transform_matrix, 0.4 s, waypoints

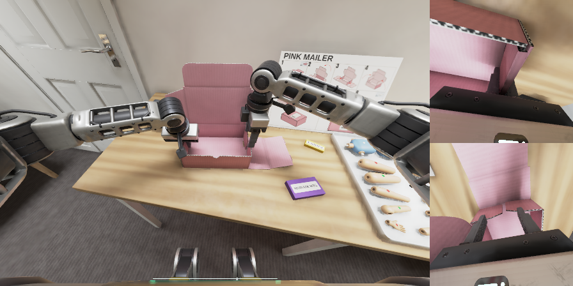R 470 -123 884, 1 0 -100, -100 2 -1, 66. L 480 110 827, 31 0 -95, 2 100 0, 9. Base. Head 0 49. Camera 116 0 1247, 66 0 -75, 0 -100 0
right matrix: -0.017 -1.000 0.013 0.470 -1.000 0.017 0.004 -0.123 -0.004 -0.013 -1.000 0.884; gripper: 0.066
left matrix: -0.950 0.021 0.311 0.480 0.022 1.000 -0.002 0.110 -0.311 0.005 -0.950 0.827; gripper: 0.009
base: 0.000 0.000 0.000
head: 0.000 0.849

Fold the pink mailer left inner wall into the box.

right matrix: -0.015 -1.000 -0.003 0.467 -1.000 0.015 -0.001 -0.124 0.001 0.003 -1.000 0.870; gripper: 0.068
left matrix: -0.851 0.022 0.525 0.488 0.019 1.000 -0.012 0.110 -0.525 0.000 -0.851 0.819; gripper: 0.008
